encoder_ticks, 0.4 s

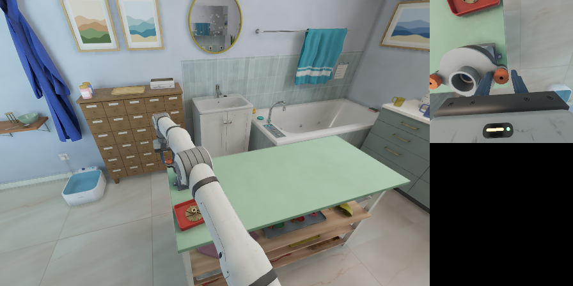R joints -16 66 33 0 81 -168, 783 207 1000, 0 -1 -100, -7 100 -1, 42. Torso joints 547. Camera 11 131 1598, 81 -18 -55, -21 -98 0
1865,2799,2426,2045,2969,137,42,547

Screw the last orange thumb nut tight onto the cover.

1864,2797,2431,2045,2966,137,26,547
